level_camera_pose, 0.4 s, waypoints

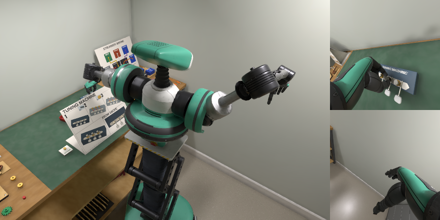R 596 674 988, 0 100 0, 50 0 87, 96, tips 15 -12 123, 21 106 124, 4 106 125, -13 107 122, -28 104 102. L -525 1035 1470, -1 100 -1, 99 1 14, 4, tips 15 -33 124, 16 -60 126, 6 -45 63, -10 -42 56, -22 -41 51. Base. Camera 1092, 3 62 78, 100 -5 0
R649669497500600500550500587096t500500500i500500500m500500500r500500500l500500500 L369759618499600499599501514004t500500500i500500500m500500500r500500500l500500500 B500500500

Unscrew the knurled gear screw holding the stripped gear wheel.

L369759617500600499575499434008t500503500i499497500m500501505r500501502l501502503
